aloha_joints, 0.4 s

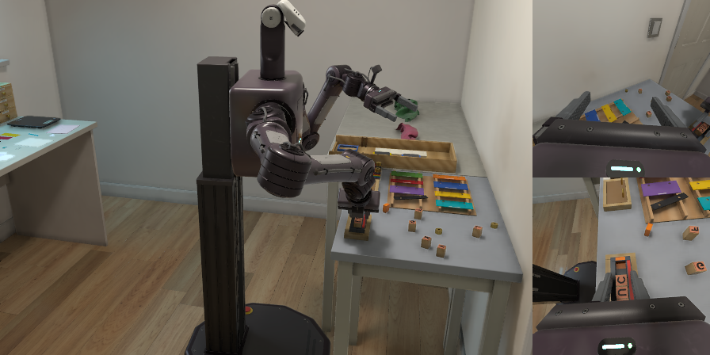R joints 103 79 -122 140 -38 7 -118, 320 -97 42, 6 67 -74, 100 -9 0, 33. L joints 7 41 34 144 -79 -8 -97, 451 196 271, 77 -56 -29, -61 -79 -9, 110. Torso joints 625. Base. Camera 262 -1491 708, -14 92 -37, 99 15 -1
[0.127, 0.709, 0.590, 2.514, -1.373, -0.142, -1.692, 1.00, 1.803, 1.373, -2.124, 2.442, -0.668, 0.123, -2.053, 0.30, 0.625, 0.000, 0.000, 0.000]

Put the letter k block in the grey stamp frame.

[0.126, 0.709, 0.590, 2.514, -1.373, -0.142, -1.693, 1.00, 1.864, 1.379, -2.063, 2.453, -0.746, 0.169, -1.965, 0.30, 0.625, 0.000, 0.000, 0.000]
